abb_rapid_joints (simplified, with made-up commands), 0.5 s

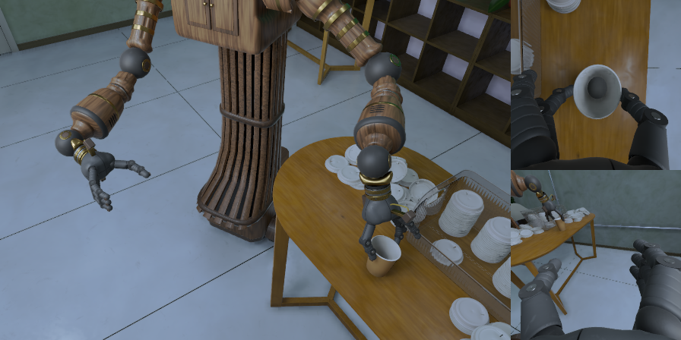R joints 35 -5 45 80 -76 -8, 672 43 160, 16 98 -14, 99 -16 1, 109, tips 0 -64 145, 23 63 147, 0 63 147, -23 63 147. L joints 0 56 80 35 -69 144, 485 697 90, 22 38 -90, 85 -53 -1, 60, tips 0 42 145, 23 -89 139, 0 -36 147, -23 -89 139. Torso joints 789. Camera 1151 674 898, -65 -33 -69, -46 89 1
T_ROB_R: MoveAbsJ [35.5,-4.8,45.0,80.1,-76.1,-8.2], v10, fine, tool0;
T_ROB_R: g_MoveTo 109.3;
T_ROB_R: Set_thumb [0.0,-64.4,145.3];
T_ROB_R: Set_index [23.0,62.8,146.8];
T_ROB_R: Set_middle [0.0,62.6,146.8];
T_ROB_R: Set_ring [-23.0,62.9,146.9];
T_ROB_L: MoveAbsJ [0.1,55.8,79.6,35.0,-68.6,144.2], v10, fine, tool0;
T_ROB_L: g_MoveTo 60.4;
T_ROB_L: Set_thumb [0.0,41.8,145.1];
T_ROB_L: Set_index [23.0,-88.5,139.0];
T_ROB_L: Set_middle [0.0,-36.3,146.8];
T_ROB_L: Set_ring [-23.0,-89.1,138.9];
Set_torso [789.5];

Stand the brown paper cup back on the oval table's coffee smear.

T_ROB_R: g_MoveTo 109.8;
T_ROB_R: Set_thumb [0.0,-64.3,145.2];
T_ROB_R: Set_index [23.0,63.2,146.8];
T_ROB_R: Set_middle [0.0,63.0,146.7];
T_ROB_R: Set_ring [-23.0,63.3,146.8];
T_ROB_L: g_MoveTo 77.5;
T_ROB_L: Set_thumb [0.0,51.1,145.2];
T_ROB_L: Set_index [23.0,-92.5,137.0];
T_ROB_L: Set_middle [0.0,-48.3,146.9];
T_ROB_L: Set_ring [-23.0,-93.1,136.9];
